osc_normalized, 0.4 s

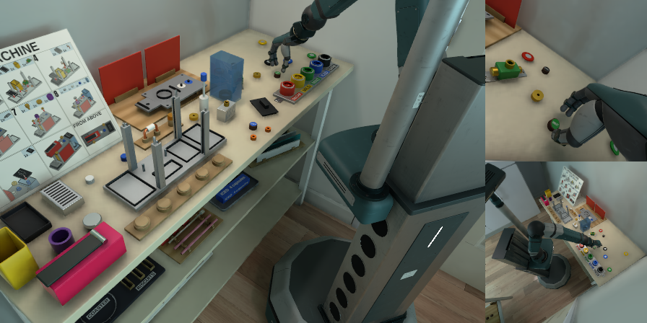R 564 125 885, 0 0 -100, 98 21 0, 37, tips 15 21 124, 24 73 125, 6 73 125. Base. Camera -496 670 1471, 69 -29 -66, -33 -94 7

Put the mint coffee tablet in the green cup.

[0.005, 0.009, -0.134, 0.000, 0.000, 0.000, 0.22, -0.001, 0.008, 0.000, 0.000, 0.006, 0.006, 0.000, 0.001, 0.006, 0.000, 0.000, 0.000]
